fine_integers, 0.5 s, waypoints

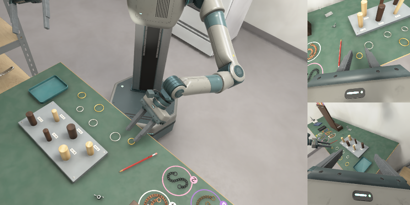R 491 -461 301, 77 25 -58, 8 -95 -30, 128. L 747 11 59, 44 -51 -74, -75 -66 0, 50. Camera 1278 70 923, -64 0 -77, -13 99 11
49065,-46149,30123,-25499,788,-12293,12800,74730,1104,5937,24425,-11067,9431,5003

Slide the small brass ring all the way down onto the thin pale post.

49072,-46137,30124,-25503,779,-12310,12800,75237,746,1708,24427,-11066,9428,5003
